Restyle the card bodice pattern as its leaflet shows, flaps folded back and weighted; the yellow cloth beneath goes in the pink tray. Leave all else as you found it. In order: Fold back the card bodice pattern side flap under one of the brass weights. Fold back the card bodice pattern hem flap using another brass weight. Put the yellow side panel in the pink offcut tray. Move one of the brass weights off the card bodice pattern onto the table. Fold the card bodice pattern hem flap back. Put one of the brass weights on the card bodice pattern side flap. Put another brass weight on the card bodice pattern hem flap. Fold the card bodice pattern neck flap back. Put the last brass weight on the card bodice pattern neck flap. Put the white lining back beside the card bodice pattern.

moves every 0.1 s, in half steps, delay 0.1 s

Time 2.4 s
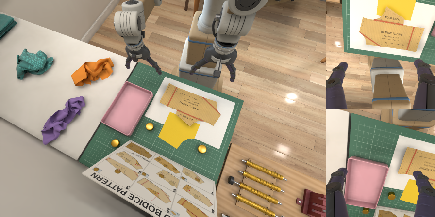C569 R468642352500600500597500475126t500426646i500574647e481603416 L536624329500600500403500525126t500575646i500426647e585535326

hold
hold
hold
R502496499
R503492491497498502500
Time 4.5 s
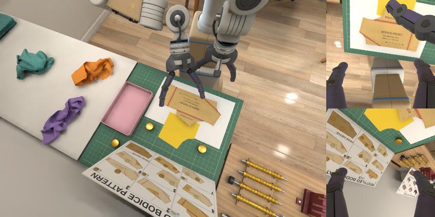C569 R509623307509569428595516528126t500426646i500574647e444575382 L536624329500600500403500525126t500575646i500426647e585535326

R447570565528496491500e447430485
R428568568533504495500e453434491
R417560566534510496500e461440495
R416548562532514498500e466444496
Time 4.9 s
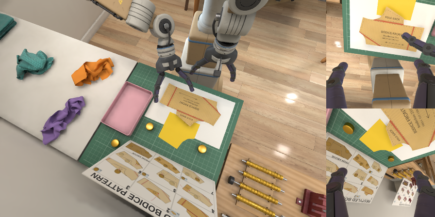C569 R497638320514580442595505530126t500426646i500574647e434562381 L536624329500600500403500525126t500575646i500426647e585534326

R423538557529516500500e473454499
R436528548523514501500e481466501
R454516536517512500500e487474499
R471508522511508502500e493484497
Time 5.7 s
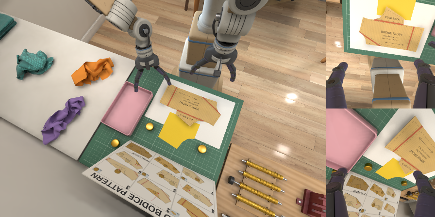C569 R478647333507591458598500518126t500426646i500574647e429553381 L536624329500600500403500525126t500575646i500426647e585535326

hold
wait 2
R503496501e499504498 Le500502500
Re499508498 L504496502
R501496502e498506497 Le500506500
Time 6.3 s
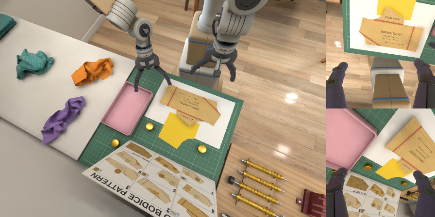C569 R478647333508591458598500518126t500426646i500574647e428554381 L536625330500600500403500525126t500575646i500426647e585535326

Re498504497 Le500508500
Re498506497 Le500508500
Re498508497 Le500508500
Re498510497 Le500510500
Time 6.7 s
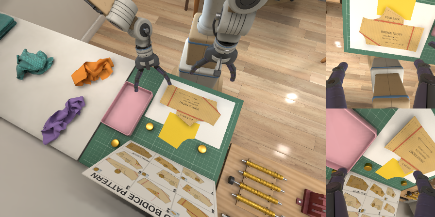C569 R478647333508590458598500518126t500426646i500574647e427555381 L536624329500600500403500525126t500575646i500426647e586536326

Re497512495 Le500512500
Re497512495 Le500512500
R504496502e498512494 Le500514500
Re498512494 L501494502e500512500
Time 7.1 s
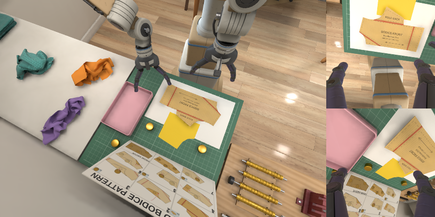C569 R478647333508590458598500518126t500426646i500574647e427557380 L537624329500600500403500525126t500575646i500426647e586538326

Re498514494 Le501514502
Re498514494 Le501516502
Re498512494 Le501516502
Re498512494 Le501514502
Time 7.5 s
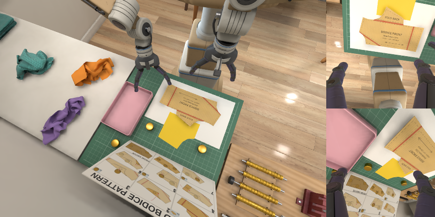C569 R478647333508590458598500518126t500426646i500574647e426560379 L536624330500600500403500525126t500575646i500426647e587541326

R503496501e499512496 Le501512504
Re499512496 Le501506504
Re499510496 Le501504504
Re501510497 Le502506506
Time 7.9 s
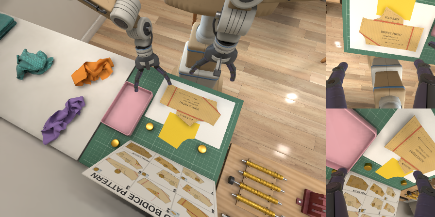C569 R478646333508590458598500518126t500426646i500574647e426563379 L536624329500600500403500525126t500575646i500426647e587543326

Re501512497 Le500508507
Re501512497 Le501508509
Re499512498 Le501508509
Re500512500 L504498502e501508509
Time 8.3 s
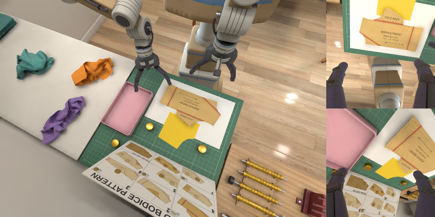C569 R478647333508590458598500518126t500426646i500574647e425565378 L536624330500600500403500525126t500575646i500426647e588545328

Re500512500 Le501508509
Re500512500 Le501508512
Re501514502 Le502508513
Re499514503 Le500510514
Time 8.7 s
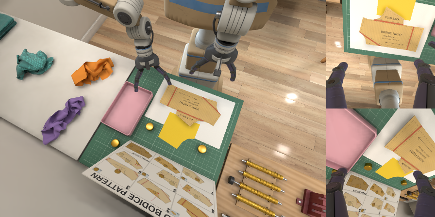C569 R478646333508590458598500518126t500426646i500574647e425567378 L536624329500600500403500525126t500575646i500426647e588546329

Re499514503 Le500510514
Re499516503 Le500512514
Re501516504 Le498512516
Re501516504 Le500512517
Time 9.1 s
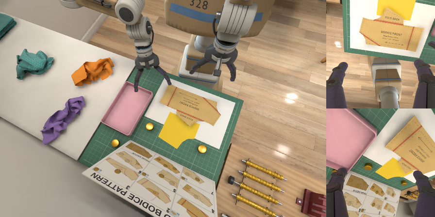C569 R478646333508590458598500518126t500426646i500574647e425570379 L536624329500600500403500525126t500575646i500426647e589548333

Re501516504 Le498512518
Re501516504 Le498514518
R501498502e500516507 Le498514518
Re500516507 L503500501e496514519
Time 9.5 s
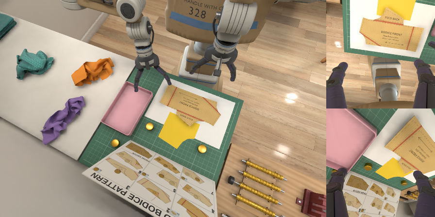C569 R478647333508590458598500518126t500426646i500574647e426573380 L536624329500600500403500525126t500575646i500426647e589550337

Re501516504 Le495514518
R504498502e502516503 Le496512515
Re501514502 Le496510515
R504500502e501512502 Le496510512
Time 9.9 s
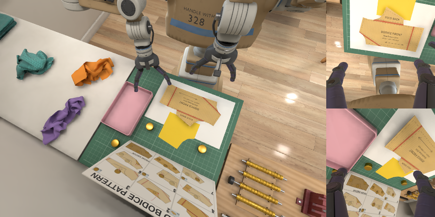C569 R478646333508590458598500518126t500426646i500574647e426575381 L536624329500600500403500525126t500575646i500426647e589552340

Re501510502 Le495508511
Re501510502 Le496508508
L502500503
Re500508500 Le496506505
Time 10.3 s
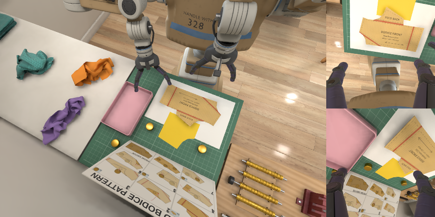C569 R478647333508590458598500518126t500426646i500574647e426577382 L536624329500600500403500525126t500575646i500426647e589554342

hold
hold
hold
hold
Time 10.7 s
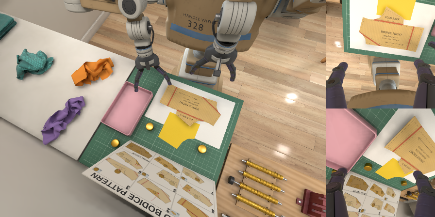C569 R478647333508591458598500518126t500426646i500574647e426578382 L536624330500600500403500525126t500575646i500426647e589554343

R496502493t500503500i500497500 L498512489504486502500t500497500i500504500
R486506483t500512500i500488500e495506506 L493522476509470503500t500488500i500512500e489516491
R476510472t500512500e491502511 L489528469509464503500t500488500i500512500e488516493
R471512469t500510500i500489500e491500511 L489528469509462503500t500490500i500511500e491514494
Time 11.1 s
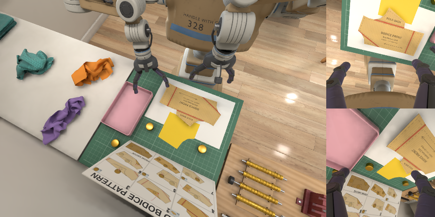C569 R475648329508591459598500518112t500436646i500564647e425578383 L535628325499600505400498509111t500565646i500436647e588556342

R466512465500498500500t500507500i500489500e491504508 L488528472511462505500t500493500i500511500e494518487
R467514462t500505500i500489500e491512504 L490528471511462505500t500494500i500511500e494520485
R466516460t500505500i500489500e491516501 L490528471509462506500t500495500i500511500
R464516461t500506500i500489500 L490528471509462506500t500494500i500511500
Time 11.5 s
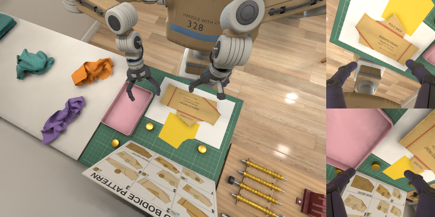C569 R468652321508591459598500519092t500443646i500552647e423580385 L531634319494599512402496481091t500556646i500449647e586560339

R464516461t500507500i500489500 L489526469511462505500t500493500i500511500
R464514461t500508500i500490500 L489528469511462505500t500492500i500511500
R464514461t500508500i500496500 L488528472508464504500t500492500i500512500
R464514461498498501500t500508500i500497500 L490528471508464504500t500492500i500512500
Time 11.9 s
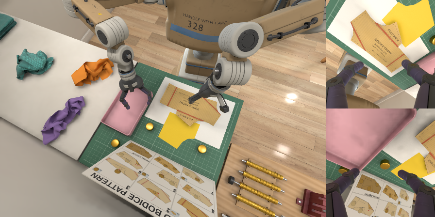C569 R461655314508591459598500519074t500451647i500541647e423583384 L529640313488598516409496458072t500549646i500460647e585566335

R466516460t500508500 L491528472511464505500t500492500i500512500
R466514460t500498500i500494499 L491528472511462505500t500492500i500512500
R466514460t500507499i500483497 L489528473509462503500t500489500i500513500
R465514463t500504499i500495499 L489528473509464503500t500488500i500506500
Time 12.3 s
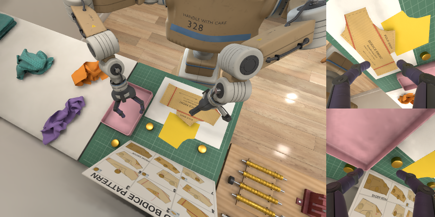C569 R452659304509591459598500520061t500457646i500535646e423587381 L525647306480596520426498433045t500537646i500475647e583575330

R464516461t500513498i500490498 L489530473508462504500t500488500i500506500
R464514461t500499500i500510501 L492530474509462506500t500487500
R466514460498500501500i500509501 L493532476511462505500t500497499i500506498
R466514460 L493532478511462505500t500491497i500516495
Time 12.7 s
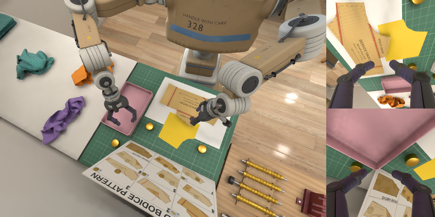C569 R444663296509591459598500520056t500462646i500535646e426589377 L523653300471594520447502415025t500523646i500481647e582583328

R466514460498498501500 L492534481509464503500t500496499i500504499
R465512463 L494534480509464503500t500490497i500510496
R464514461 L493538483511462505500t500499501i500492502
R467514462 L496536483509462506500
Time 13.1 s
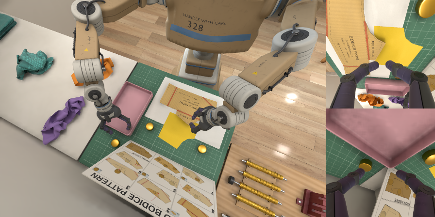C569 R436667287509591459598500522062t500460646i500539646e432593370 L520661295464591519471508405008t500516644i500491643e582591326

R469514465 L497538485508462504500t500503502
R474510472 L498538487509462503500
R482506481 L496536491509464503500
R488500486 L499530491508468504500
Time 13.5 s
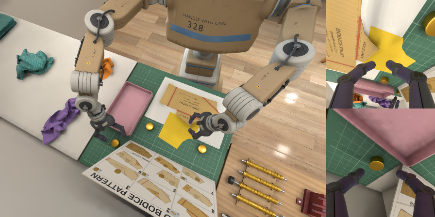C569 R430670280509591459598500522062t500460646i500539646e441597363 L518669291457589514497515401019t500519646i500482646e585599323

L499518496505480504500
L503504501
R503498505500500500500
hold
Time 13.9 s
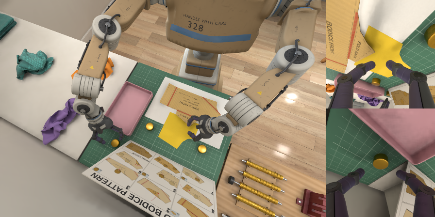C569 R429670279509591459598500522062t500460646i500539646e445599361 L518672290455588513506517402020t500519646i500482646e587601322

R504498507
hold
hold
L504498507
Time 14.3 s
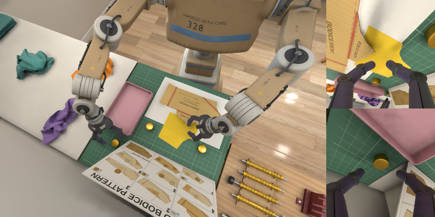C569 R429670279509591459598500522062t500460646i500539646e445599361 L518672290455588513506517402020t500519646i500482646e587601322

L507496510
hold
L506496508
hold
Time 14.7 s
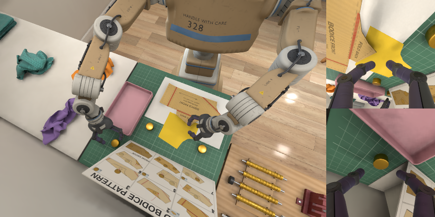C569 R429670279509591459598500522062t500460646i500539646e445599361 L518672291455588513506517402020t500519646i500482646e588602321

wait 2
Lt500495501i500501502
Lt500480501i500503505
Lt500460496i500506508
Lt500451486i500506507
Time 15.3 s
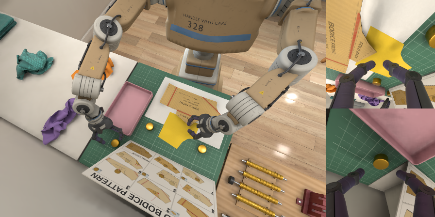C569 R429670279509591459598500522062t500460646i500539646e445599361 L518672291455588513505517402000t500500648i500483651e588602321

Lt500460483i500508504
Li500512500
Lt500480485
Lt500489491i500516498
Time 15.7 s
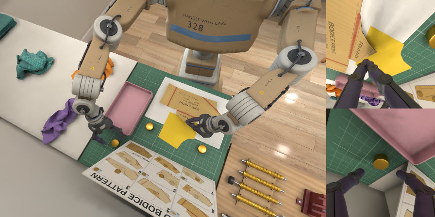C569 R429670279509591459598500522062t500460646i500539646e445599361 L518672291455588513505517402000t500479644i500469658e588602321

Lt500495494i500525488
Lt500510499i500523471
Lt500517500i500517457
Lt500517501i500512459
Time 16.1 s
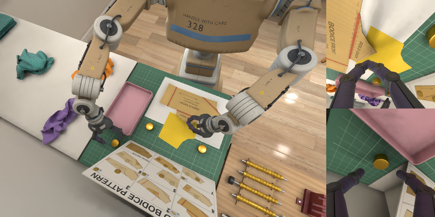C569 R429670279509591459598500522062t500460646i500539646e445599361 L518672291455588513505517402000t500483642i500475648e588602322

Lt500514503i500515466
Lt500508501i500500487
Li500499496
Rt500502500i500498500 Lt500503502i500499498
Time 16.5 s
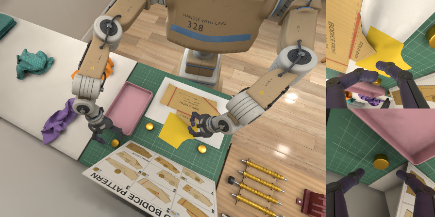C569 R429670279509591459598500522062t500460646i500539646e445599361 L518672291455588513505517402000t500501644i500487610e588602322

R507512503t500505500i500495500
R508532494 Lt500499501i500501499
R510542493498500501500t500505500i500495500
R509536499t500505500i500495500 Lt500499500
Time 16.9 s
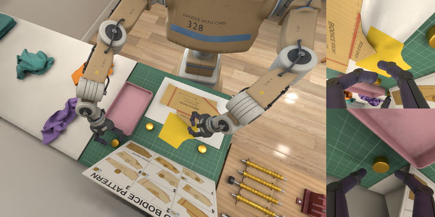C569 R430675277509591459598500522054t500465646i500535646e447602359 L518672291455588513505517402000t500501646i500488609e588602322

R503520505t500505500i500495500
R503506508t500505500i500495500 Lt500499500i500501499
Rt500505500i500495500
Rt500505500i500495500
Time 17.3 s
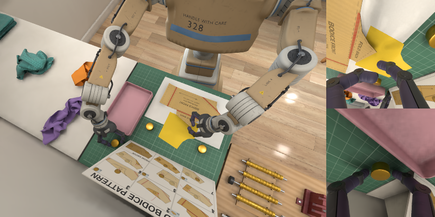C569 R430679277509591459598500522043t500470646i500530646e449607358 L518672291455588513505517402000t500500646i500488608e588602321

Rt500505500i500495500
Rt500505500i500496500
Rt500499500i500495500
Rt500505498i500493498
Rt500514495i500481493
Rt500522492i500471488
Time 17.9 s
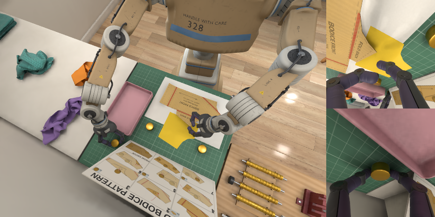C569 R430679277509591459598500522032t500475646i500524646e449607358 L518672291455588513505517402000t500500646i500489608e588602321

Rt500522492i500470487
Rt500522492i500470487
R506478508
R508456509
R516434513
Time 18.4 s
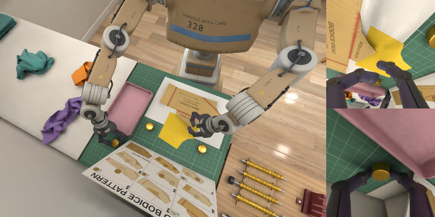C569 R430678277509591459598500522029t500477645i500523646e449606358 L518672291455588513505517402000t500500646i500489608e588602321

R525418519
R547432531502498499500
R576462545502492499500
R594486552502488499500
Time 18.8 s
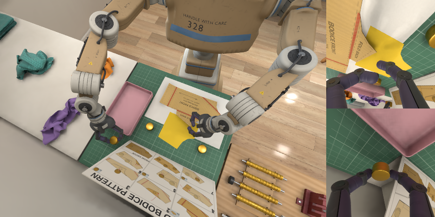C569 R435665279509591458598500522029t500477645i500523646e442595363 L518672291455588513505517402000t500500646i500489608e588601321

R600496555501486497500
R602502554502488496500e478500517
R604504553502488496500e491496508
R605504552503488498500e502498499
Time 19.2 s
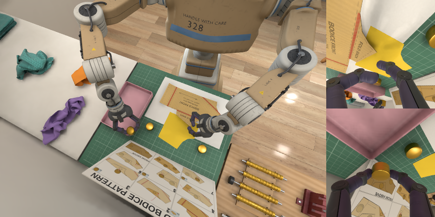C569 R454664289513590459596500530029t500478645i500523646e432593370 L518672291455588513505517402000t500500646i500489608e588602321

R601504550502486499500
R602506551501486497500
R601504552502488496500
R601502552503488498500
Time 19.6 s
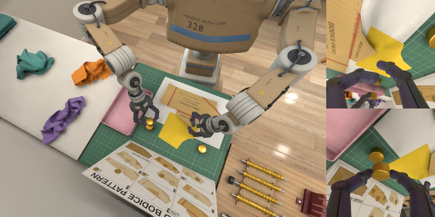C569 R475665299517590461592499538029t500478645i500523646e432593370 L518672291455588513505517402000t500500646i500489608e588602321

R600504551502488499500
R600504551502488499500
R599502549502488499500
R599502549501488497500
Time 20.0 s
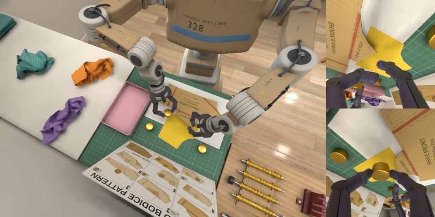C569 R496667310521591463589498545029t500478645i500523646e438593365 L518672291455588513505517402000t500500646i500489608e588602321

R600502551501486497500e555498470
R600504551502486499500e564498469
R596506549502488499500e569502470
R581518541502490499500e556514476 L503510505
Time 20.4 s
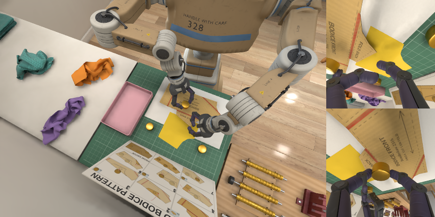C569 R519668321525591466584497554029t500478645i500523646e453593357 L518672291455588513505517402000t500500646i500489608e588602322

R565530536501490497500e547524480 L501524504
R543536524e530528487 L501532504
R525532515499496498500 L501528509
R511522509 L503518508
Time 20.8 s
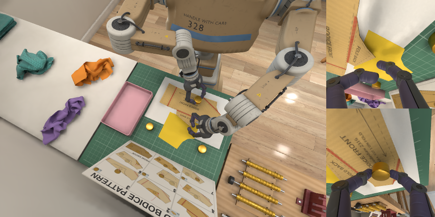C569 R531675327528591468581496559029t500478645i500523646e461598354 L518677291455588513505517402000t500500646i500489608e588605322

hold
hold
hold
hold
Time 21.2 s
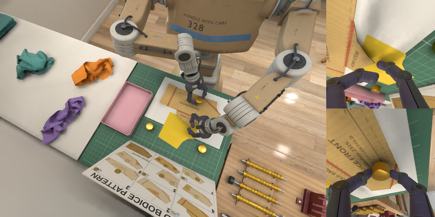C569 R532677328528590468580496559029t500478645i500523646e461599354 L518679291455588513505517402000t500500646i500489608e588606322

hold
R501494502 L501498504
hold
R499494503
hold
L501496504
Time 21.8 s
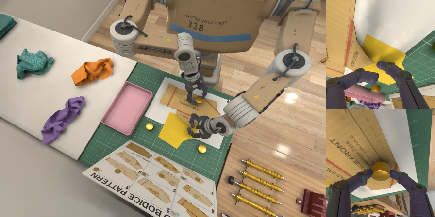C569 R532677328528590468580496559029t500478645i500523646e461599354 L518679291455588513505517402000t500500646i500489608e588606322

hold
R501498502 L503498508
R501502502 L505500514500502500500
R502504503 L505502514
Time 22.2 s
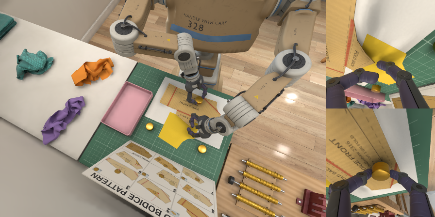C569 R532677327528590468580496559029t500478645i500523646e461599354 L518679292455588513505517402000t500500646i500489608e588606321

hold
R499498503
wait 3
R501498502
R501502502
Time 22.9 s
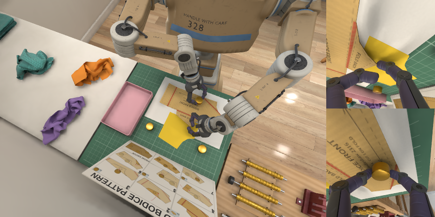C569 R532678327528590468580496559029t500478645i500523646e461600354 L518679292455588513505517402000t500500646i500489608e589606321

hold
R499498503
hold
hold
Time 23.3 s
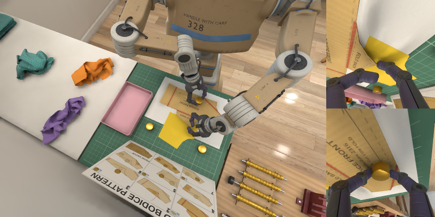C569 R532679327528590468580496559029t500478645i500523646e461600354 L518679292455588513505517402000t500500646i500489608e589606321

hold
hold
R499498503
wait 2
L504498507
L506496508
L505488511
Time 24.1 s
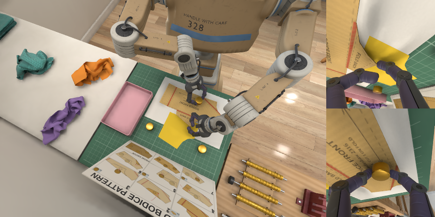C569 R532679328528590468580496559029t500478645i500523646e461600354 L518679293455588513505517402000t500500646i500489608e589606321

L506478513
L508470519
L512464525
L516466535t500499500
